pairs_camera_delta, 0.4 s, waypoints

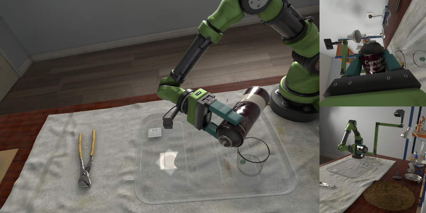R 172 54 492, 67 48 -56, 4 73 68, 64. Camera 615, -18 -70 -69

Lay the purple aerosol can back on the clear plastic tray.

position x=-55 y=-6 z=+20 rotation rx=+13.3 ry=-22.1 rz=+3.4 grip=-10
